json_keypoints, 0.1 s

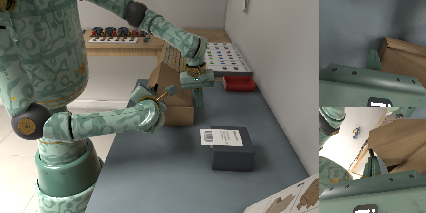R 388 -30 133, -11 99 -10, 75 1 -66, 2. L 564 -2 72, 14 1 -99, -99 -2 -14, 0. Base. Camera 506 -801 518, -9 86 -50, 100 10 -2
{"right": {"points": [401.4, -148.5, 144.9, 380.2, -30.0, 139.9, 396.6, -29.7, 125.3]}, "left": {"points": [546.5, -2.9, 190.4, 553.9, -2.2, 70.2, 573.7, -1.9, 73.1]}, "base": [0.0, 0.0, 0.000]}

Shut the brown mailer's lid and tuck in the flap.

{"right": {"points": [401.4, -148.2, 145.7, 381.1, -29.7, 139.4, 396.2, -29.5, 126.0]}, "left": {"points": [540.8, -8.4, 173.7, 549.1, -8.1, 53.6, 569.1, -7.7, 56.6]}, "base": [0.0, 0.1, 0.000]}
